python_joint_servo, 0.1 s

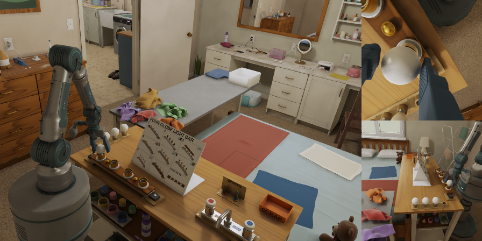R joints -23 19 139 0 21 -15, 352 138 903, 1 0 -100, -62 78 0, 65. Torso joints 187. Base. Camera -485 -1060 1863, 72 52 -46, 62 -78 7
arm.servo_j([-0.406, 0.335, 2.429, -0.001, 0.365, -0.265])
arm.gripper.move(0.065)
torso.move(0.187)
base.move(0.000, 0.000, 0.000)

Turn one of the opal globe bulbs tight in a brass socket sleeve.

arm.servo_j([-0.381, 0.319, 2.462, 0.003, 0.358, -0.835])
